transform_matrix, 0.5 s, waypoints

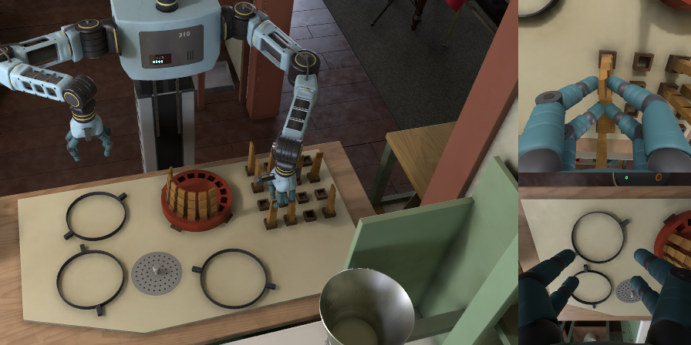R 393 -291 1139, 0 0 -100, 0 100 0, 65, tips 19 -40 131, 19 40 131, -19 41 131, -19 -40 131. L 591 223 1009, 0 0 -100, -100 -5 0, 7, tips 19 10 132, 19 -13 131, -19 -7 131, -19 7 131. Base. Camera 1637 -260 2455, -61 24 -76, 28 96 7
right matrix: -1.000 0.000 -0.002 0.393 0.000 1.000 0.001 -0.291 0.002 0.001 -1.000 1.139; gripper: 0.065; thumb: 0.019 -0.040 0.131; index: 0.019 0.040 0.131; middle: -0.019 0.041 0.131; ring: -0.019 -0.040 0.131
left matrix: 0.049 -0.999 0.002 0.591 -0.999 -0.049 -0.002 0.223 0.002 -0.002 -1.000 1.009; gripper: 0.007; thumb: 0.019 0.010 0.132; index: 0.019 -0.013 0.131; middle: -0.019 -0.007 0.131; ring: -0.019 0.007 0.131
base: 0.000 0.000 0.000

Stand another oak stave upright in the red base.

right matrix: -1.000 0.000 -0.001 0.393 0.000 1.000 0.000 -0.291 0.001 0.000 -1.000 1.139; gripper: 0.064; middle: -0.019 0.040 0.131
left matrix: 0.048 -0.999 0.002 0.587 -0.999 -0.048 -0.001 0.218 0.001 -0.002 -1.000 1.036; gripper: 0.000; thumb: 0.019 -0.022 0.110; index: 0.019 0.031 0.097; middle: -0.019 0.033 0.097; ring: -0.019 -0.033 0.097
